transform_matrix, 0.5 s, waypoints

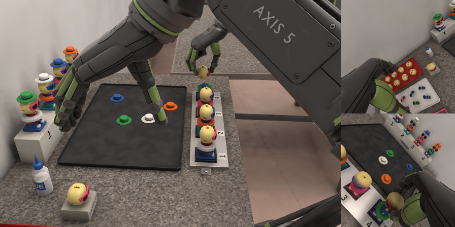R 365 -262 114, 0 0 -100, 96 27 0, 35, tips 15 22 124, 24 72 125, 6 71 125, -10 43 56, -22 42 51. L 497 307 303, 0 0 -100, -100 0 0, 96, tips 15 12 123, 21 -106 124, 4 -106 125, -13 -107 122, -28 -104 102. Base. Camera 398 653 530, 7 -84 -54, -100 -8 0
right matrix: -0.270 0.963 0.000 0.365 0.963 0.270 0.002 -0.262 0.002 0.001 -1.000 0.114; gripper: 0.035; thumb: 0.015 0.022 0.124; index: 0.024 0.072 0.125; middle: 0.006 0.071 0.125; ring: -0.010 0.043 0.056; little: -0.022 0.042 0.051
left matrix: 0.001 -1.000 -0.002 0.497 -1.000 -0.001 0.001 0.307 -0.001 0.002 -1.000 0.303; gripper: 0.096; thumb: 0.015 0.012 0.123; index: 0.021 -0.106 0.124; middle: 0.004 -0.106 0.125; ring: -0.013 -0.107 0.122; little: -0.028 -0.104 0.102
base: 0.000 0.000 0.000

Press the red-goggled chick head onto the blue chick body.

right matrix: -0.263 0.965 -0.010 0.358 0.965 0.263 -0.003 -0.271 -0.001 -0.010 -1.000 0.113; gripper: 0.021; thumb: 0.018 0.052 0.115; index: 0.022 0.057 0.122; middle: 0.006 0.056 0.120; ring: -0.010 0.042 0.056; little: -0.021 0.040 0.052
left matrix: 0.001 -1.000 -0.001 0.498 -1.000 -0.001 0.001 0.307 -0.001 0.001 -1.000 0.302
